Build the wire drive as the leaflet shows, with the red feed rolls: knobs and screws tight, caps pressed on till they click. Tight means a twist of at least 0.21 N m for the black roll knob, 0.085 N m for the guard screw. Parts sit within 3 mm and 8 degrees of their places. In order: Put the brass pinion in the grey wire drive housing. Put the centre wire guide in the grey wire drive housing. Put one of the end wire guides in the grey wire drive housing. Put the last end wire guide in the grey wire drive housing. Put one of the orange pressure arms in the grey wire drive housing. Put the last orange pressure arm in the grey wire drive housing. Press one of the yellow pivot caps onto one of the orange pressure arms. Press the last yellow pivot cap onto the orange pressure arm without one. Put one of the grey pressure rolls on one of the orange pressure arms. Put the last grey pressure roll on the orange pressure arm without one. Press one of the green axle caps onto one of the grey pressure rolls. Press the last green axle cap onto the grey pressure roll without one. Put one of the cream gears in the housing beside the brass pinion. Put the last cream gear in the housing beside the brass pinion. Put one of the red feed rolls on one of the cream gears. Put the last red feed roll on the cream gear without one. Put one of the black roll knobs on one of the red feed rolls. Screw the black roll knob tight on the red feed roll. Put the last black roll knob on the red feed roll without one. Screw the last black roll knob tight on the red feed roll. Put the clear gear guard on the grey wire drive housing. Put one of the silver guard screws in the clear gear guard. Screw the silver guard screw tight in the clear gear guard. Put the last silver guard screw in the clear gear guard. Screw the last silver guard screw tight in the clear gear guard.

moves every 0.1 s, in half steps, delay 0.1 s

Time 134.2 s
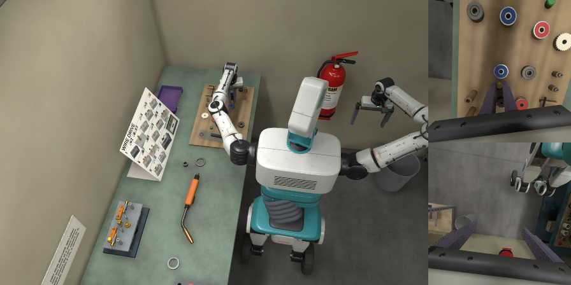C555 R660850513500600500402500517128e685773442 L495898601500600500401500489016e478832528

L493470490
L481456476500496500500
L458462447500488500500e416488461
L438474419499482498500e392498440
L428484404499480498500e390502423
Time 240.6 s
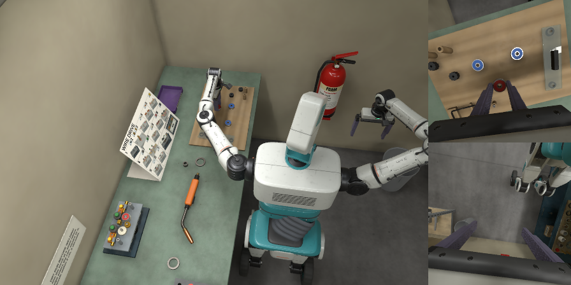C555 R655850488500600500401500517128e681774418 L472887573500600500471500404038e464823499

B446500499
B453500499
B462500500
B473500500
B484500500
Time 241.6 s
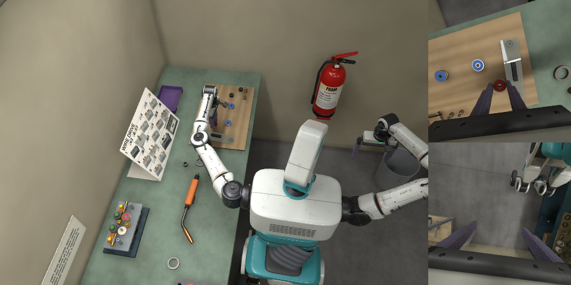C555 R651850463500600500401500517128e676774393 L468887549500600500471500404038e460823474

hold
hold
L484496477
L467492451
L447488423
L435484403
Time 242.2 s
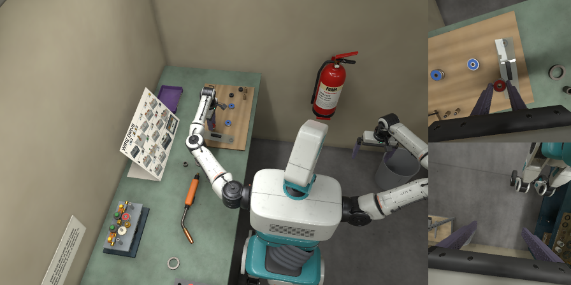C555 R651850463500600500401500517128e676774392 L464886541500600501470501404038e446824465

L429482395
L430484392
L430482392
L427482391
L427482391
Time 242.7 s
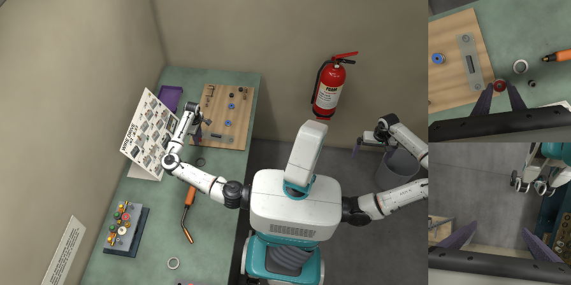C555 R651850463500600500401500517128e676774392 L444881512500600501470501404038e424822436

L428484393
L428484393
L428482393e481482389
L428482393e493488390
L428484393e502488394
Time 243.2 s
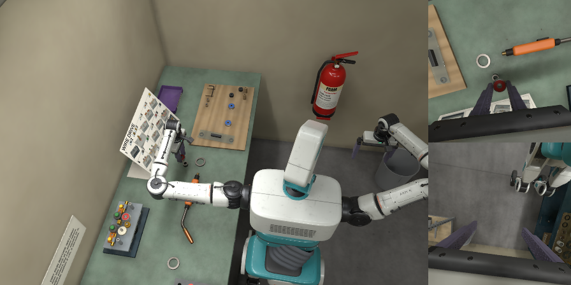C555 R651850463500600500401500517128e676774392 L422876479500600501471501404038e418816404

L428484393e510490397
L429482395e516492405
L429482395e521494412
L429482395e525498419
L429482395
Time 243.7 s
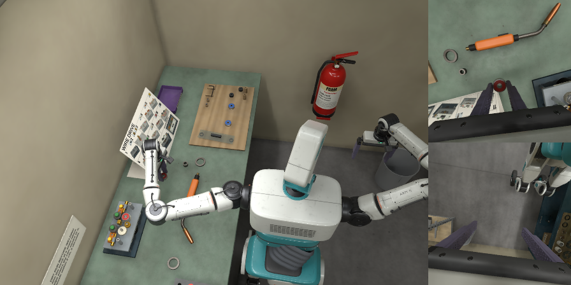C555 R651850463500600500401500517128e676774392 L404872452500600500470501404038e423815377

L429484395
L428484393
L429482395
L429482395
L427482396e518500473
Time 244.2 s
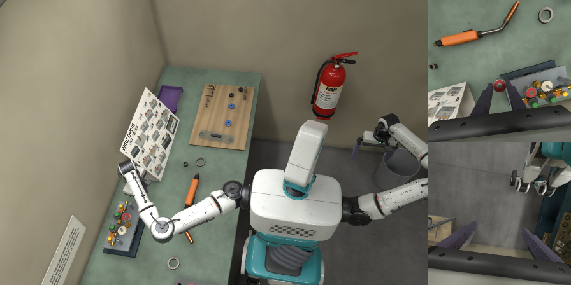C555 R651850463500600500401500517128e676774392 L382867419501600501471501404038e430812363

L429484395
L431488400
L439504412
L452524430
L473536462
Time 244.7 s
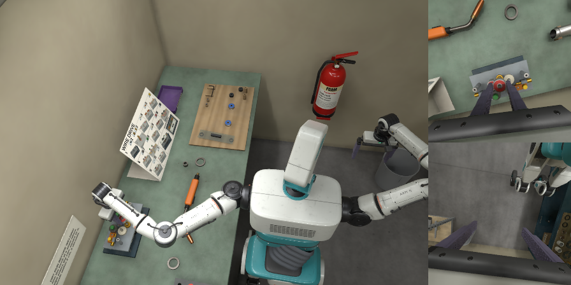C555 R651850463500600500401500517128e676774392 L366866395501600501471501404038e431813361

L488536490
L498522501
hold
hold
L500498500
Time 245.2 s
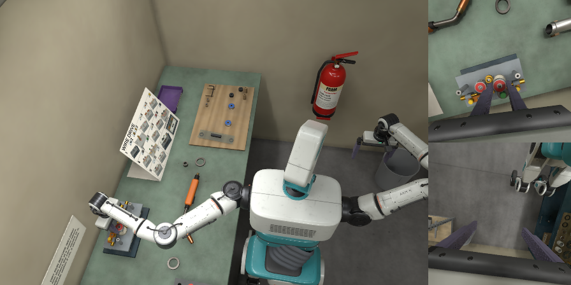C555 R651850463500600500401500517128e676774392 L364872392500600500471500404038e431815361

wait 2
L503502501
L503512501
L502522499
L500518500
L500512500
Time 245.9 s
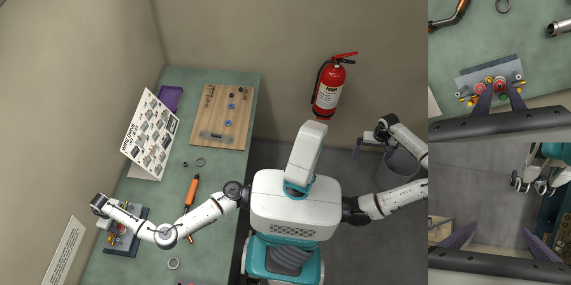C555 R651850463500600500401500517128e676774392 L364875392500600500471500404038e432816360

L500512500
L500514500
L500510500
hold
hold
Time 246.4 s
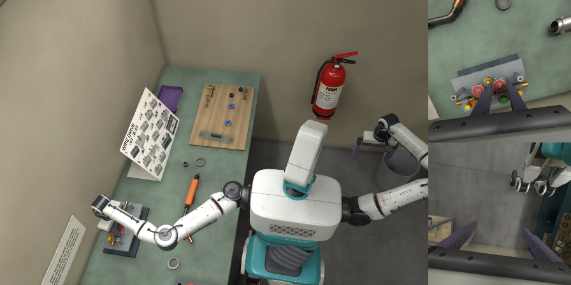C555 R651850463500600500401500517128e676774392 L364878392500600500471500404038e432818360

hold
hold
L500500500500500500514
L500500500500500500510
hold
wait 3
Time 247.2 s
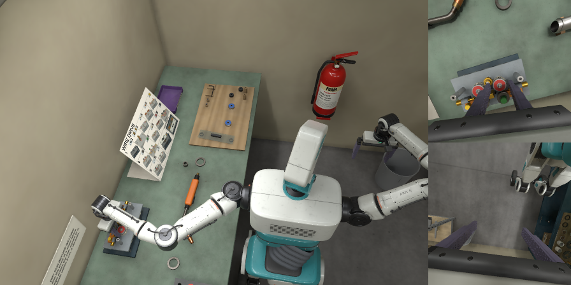C555 R651850463500600500401500517128e676774392 L364878392500600500471500404048e432818360

L500496500
L504482500
L513464498
L530450494
L545442492
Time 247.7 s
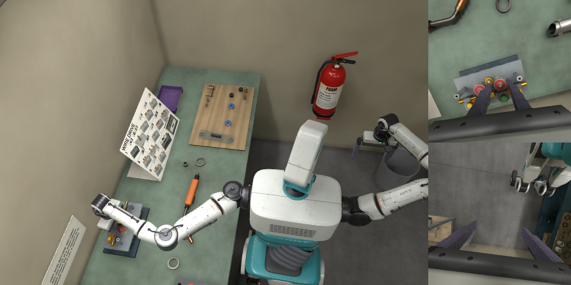C555 R651850463500600500401500517128e676774392 L366873392500600500471500404048e434815358

L540450491
L527466496
L513484498
hold
hold
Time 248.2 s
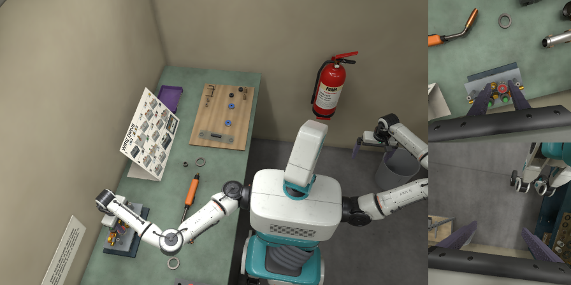C555 R651850463500600500401500517128e676774392 L374863390500600500471500404048e437812354

hold
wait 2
L501500502
hold
hold
L500502500
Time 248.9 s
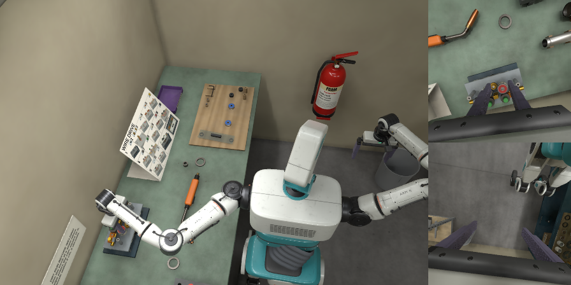C555 R651850463500600500401500517128e676774392 L374863391500600500471500404048e437812354

hold
L500500500
B503500500
B511500500
B523500500
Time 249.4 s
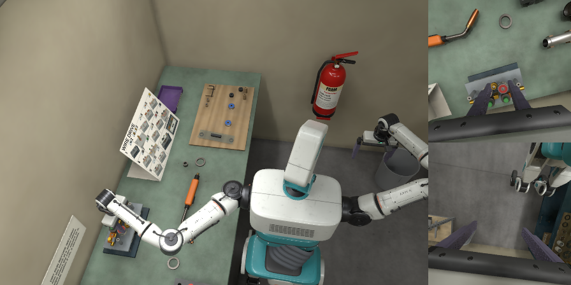C555 R652850464500600500401500517128e677774394 L374863392500600500471500404048e438812356

B534500500
B544500500
B552500500
B558500500
B561500500
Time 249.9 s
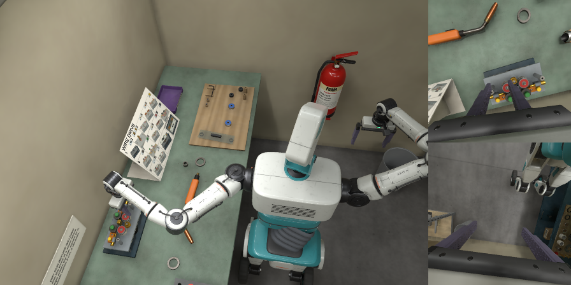C555 R656850493500600500401500517128e681774419 L379863421500600500471500404048e442812381

B563500500
B563500500
B560500501
B555500501
B548500500
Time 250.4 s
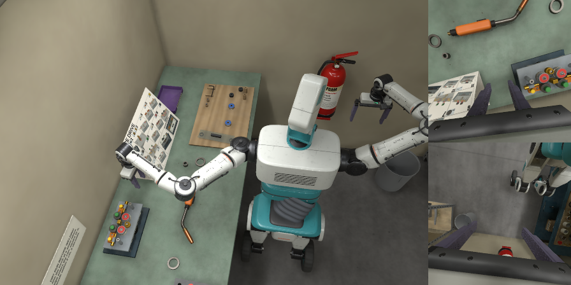C555 R661850524500600500401500517128e687774453 L384863451500600500471500404048e448812414

B540500500
B530500500
B519500500
B508500500
hold
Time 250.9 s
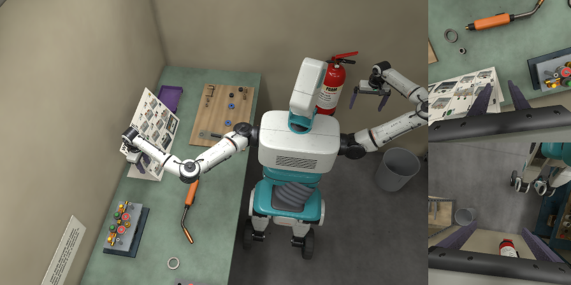C555 R664850539500600500401500517128e689774468 L387863466500600500471500404048e450812429

hold
hold
hold
L517502521
L534506543
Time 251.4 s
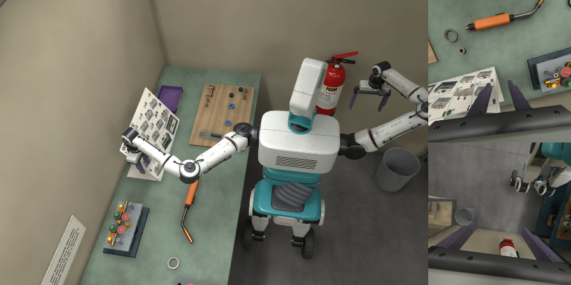C555 R664850538500600500401500517128e689774468 L388863467500600500471500404048e450812428

L551510569500498500500
L566512586
L575512595500498500500
L577512598
L577514598501496497500
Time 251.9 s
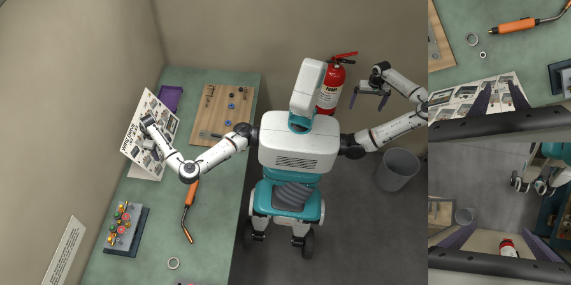C555 R664850538500600500401500517128e689774468 L408867493499600499473499404048e448813430

L577514598e471506536
L577514598501498497500e465506548
L575512599e462504559
L575512599502498499500
L577514598502496499500
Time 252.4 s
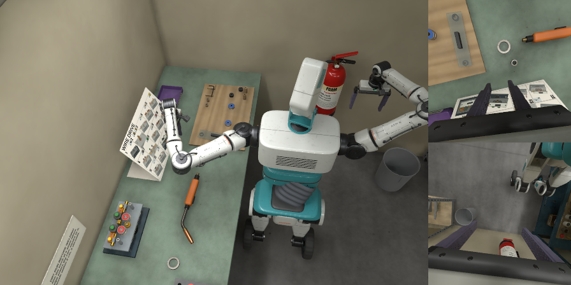C555 R664850538500600500401500517128e689773468 L427870518499600500475499403048e439814445

L577514598
L577512598502498499500e468506600
L576512597502498499500e475512603
L574514597502498499500e482514609
L574514597502498499500
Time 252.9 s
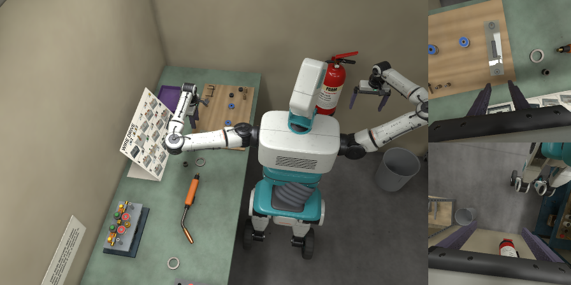C555 R664850538500600500401500516128e689774468 L450874548500600499478499402048e431815474

L575512599502498499500
L577512598502498499500
L576514597502498499500
L574514597502498499500
L574512597502498499500
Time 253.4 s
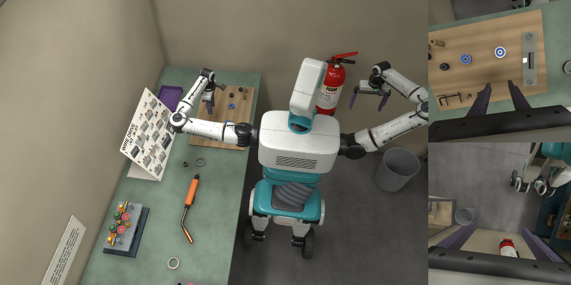C555 R664850538500600500401500517128e689774468 L472878576500600499480499402048e435821508

L574512597503496501500
L574512597e562510601
L572514598503498501500e570502595
L573512600
L573512600502498499500
